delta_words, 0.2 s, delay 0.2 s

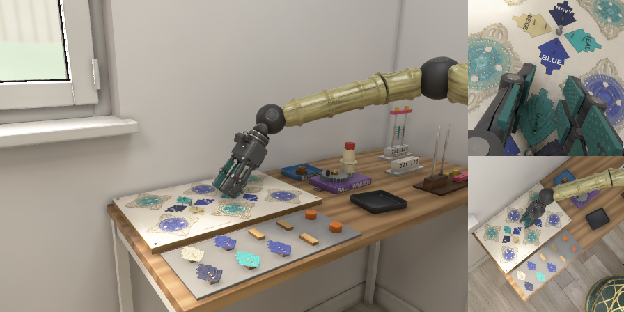R -21 343 920, -55 76 -35, -55 -1 84, 35. Base. Camera 390, 0 27 96, 100 0 0

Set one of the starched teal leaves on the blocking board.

R right 0 open 12 B500500500
